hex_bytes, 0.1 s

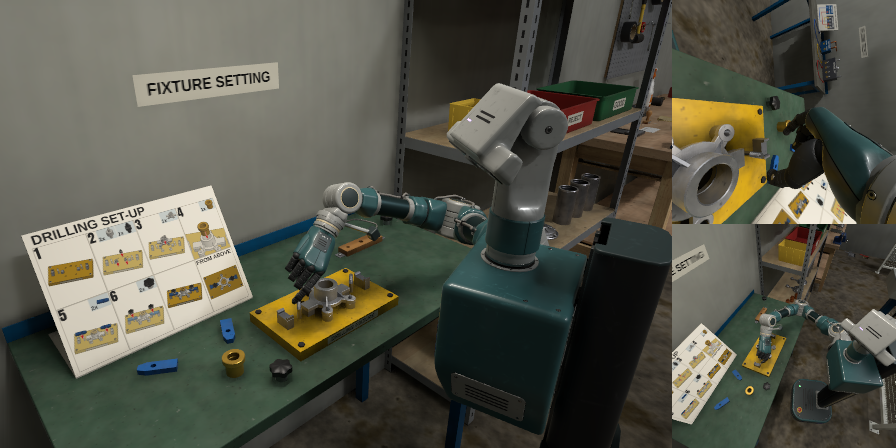R -81 566 893, -53 85 2, -6 -1 -100, 41, tips 15 8 124, 15 85 126, 6 43 74, -10 40 66, -21 39 60. Base. Camera 678, 0 42 91, 100 0 0

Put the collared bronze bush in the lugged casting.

7799038898567FD8769CF8008328008007CD80080D8007F2800800800800800800800800800
